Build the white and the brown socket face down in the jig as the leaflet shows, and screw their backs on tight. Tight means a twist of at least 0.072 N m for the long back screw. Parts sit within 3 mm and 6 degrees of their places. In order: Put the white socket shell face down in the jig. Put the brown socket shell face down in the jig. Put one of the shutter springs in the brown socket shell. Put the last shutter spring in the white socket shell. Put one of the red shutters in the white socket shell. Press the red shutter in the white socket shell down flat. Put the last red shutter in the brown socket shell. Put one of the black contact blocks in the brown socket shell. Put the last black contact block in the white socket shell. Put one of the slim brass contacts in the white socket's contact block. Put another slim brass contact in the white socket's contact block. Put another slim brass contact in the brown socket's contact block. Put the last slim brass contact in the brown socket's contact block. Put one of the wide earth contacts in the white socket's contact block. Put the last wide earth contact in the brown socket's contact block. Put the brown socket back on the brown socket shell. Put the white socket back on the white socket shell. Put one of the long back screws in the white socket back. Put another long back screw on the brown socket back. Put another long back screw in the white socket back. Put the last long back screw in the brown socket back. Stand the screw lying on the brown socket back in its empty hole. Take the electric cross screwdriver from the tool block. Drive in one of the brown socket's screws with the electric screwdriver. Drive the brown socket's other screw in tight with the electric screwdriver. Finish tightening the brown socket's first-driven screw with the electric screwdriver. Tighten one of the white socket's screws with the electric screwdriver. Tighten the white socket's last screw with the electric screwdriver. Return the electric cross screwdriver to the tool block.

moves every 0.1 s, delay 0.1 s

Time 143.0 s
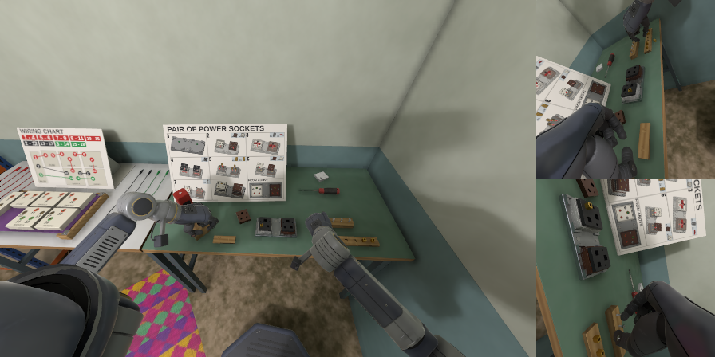C544 R546648335552582525459497591007t515531625i515562626m506544574r490540566l479539560e586626247 L442640331500600500414500449004t517467607i518439608m506457574r490460566l479461560e384604252

R541514485505490487500e541469470
R534518486504491489500e530473474
R526523489504494492500
R516527493502496495500
R507526496
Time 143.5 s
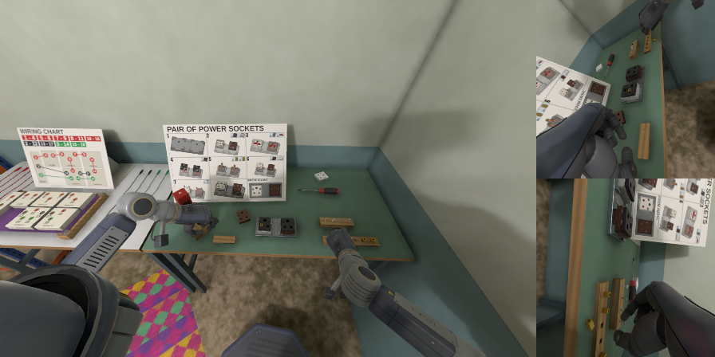C544 R566657328562566542445499583007t515531625i515562626m506544574r490540566l479539560e604612232 L442640331500600500414500449004t517467607i518439608m506457574r490460566l479461560e384604253

R502517498
R500507499
hold
hold
R499505501500503500500
